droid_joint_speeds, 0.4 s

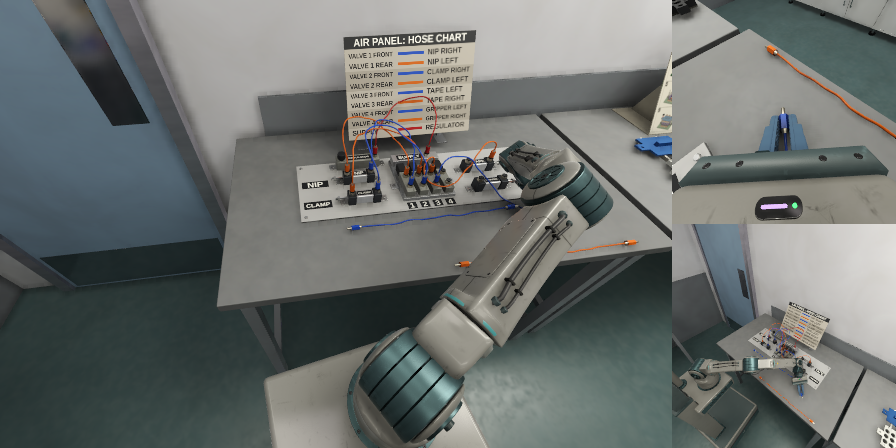R joints 68 69 35 61 -87 82 -58, 341 -641 20, -58 -52 -63, -67 74 0, 13. Torso joints 500. Base. Camera -3 126 657, 61 -19 -77, -30 -96 0

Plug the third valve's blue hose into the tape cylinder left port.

[0.06, -0.18, 0.40, -0.45, 0.58, 0.40, -0.30, 1.00, 0.001, 0.000, 0.000, 0.000]
